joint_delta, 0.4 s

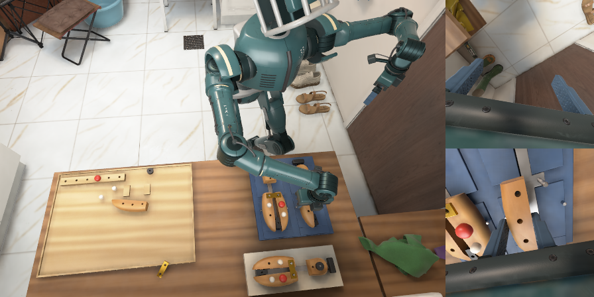R joints 90 21 -97 70 -88 83 -109, 559 -108 825, 1 0 -100, 37 93 0, 37. L joints 109 79 -85 127 -72 107 -107, 317 322 981, -1 0 -100, -39 92 0, 110. Torso joints 293. Base. Camera 653 -509 1756, -41 21 -89, 43 90 2

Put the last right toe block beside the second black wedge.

R483497494495490483499463 B500500500
